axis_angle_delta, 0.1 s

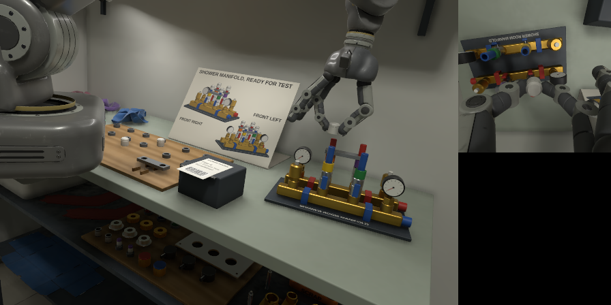R 675 39 201, -9 -1 -100, -60 80 5, 18, tips 0 -23 175, 30 95 176, 0 19 177, -30 100 175. Camera 172 -561 330, 36 88 -30, 93 -34 12

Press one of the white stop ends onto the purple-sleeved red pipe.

position: 4.7 -1.7 0.2; rotation: -0.38 -0.92 -0.06 0.5; gripper: 0.4; thumb: 0.0 1.5 -0.5; index: 0.0 0.0 0.0; middle: 0.0 -2.2 -0.9; ring: 0.0 0.0 0.0
